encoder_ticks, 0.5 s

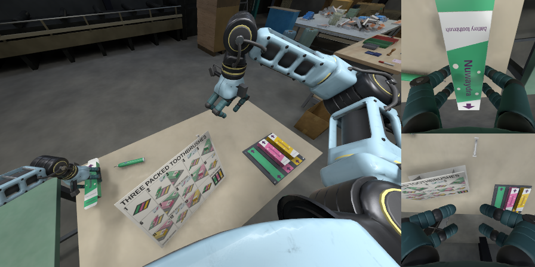R joints 95 57 -73 113 -78 108 -48, 418 -221 1261, -1 0 -100, 27 -96 0, 34, tips 19 -25 109, 19 25 110, -19 25 109, -19 -25 109. L joints 79 56 -113 78 -96 48 123, 526 382 932, 17 2 -98, -11 99 0, 46, tips 19 30 130, 19 -32 131, -19 -31 131, -19 31 131. Torso joints 871. Base. Head -20 50. Camera 126 -25 1566, 60 -22 -77, -34 -94 0
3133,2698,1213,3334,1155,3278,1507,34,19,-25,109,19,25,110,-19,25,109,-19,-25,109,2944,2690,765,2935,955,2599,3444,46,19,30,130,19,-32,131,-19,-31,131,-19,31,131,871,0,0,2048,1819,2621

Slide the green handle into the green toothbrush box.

3132,2698,1212,3334,1154,3277,1507,34,19,-25,109,19,25,109,-19,26,109,-19,-26,109,3123,2760,808,3207,1010,2787,3166,31,19,21,129,19,-17,128,-19,-16,128,-19,18,128,871,0,0,2048,1821,2620
